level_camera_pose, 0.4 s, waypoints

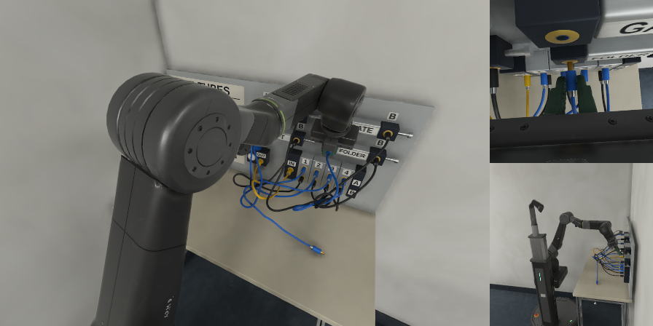R 255 357 531, 22 87 44, 89 0 -45, 13. Base. Head -63 37. Camera 1417, 0 60 80, 100 0 0
R564589383522587544589500455013 B500500500 E500500

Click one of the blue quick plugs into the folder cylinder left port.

R565589385522587544589500455000 E501500
